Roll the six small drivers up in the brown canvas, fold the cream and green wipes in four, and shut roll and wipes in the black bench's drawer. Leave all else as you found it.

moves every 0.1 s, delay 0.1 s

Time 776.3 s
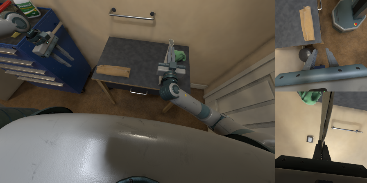C565 R546607365516500599401500516003e607640267 L393634361526597504485508401039e340550283

hold
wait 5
R499494499500501499500
R497490499500501497500
R490491500499500494500
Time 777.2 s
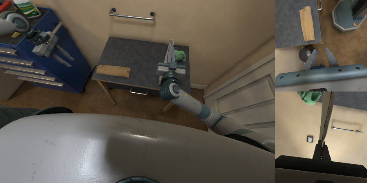C565 R546606365517500599401501517003e606640268 L393634361526597504485508401039e340550283

R484496502499500492500
R479502503498500491500
R476505503498500490500
R474507503498500490500
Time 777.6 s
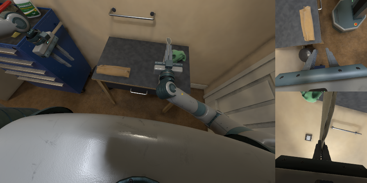C565 R542605366517500599402509517003e602641272 L393634361526597504485508401039e340550283

R474508503498500490500
R473509503498500491500
R474509503499499491500
R474510503499499491500
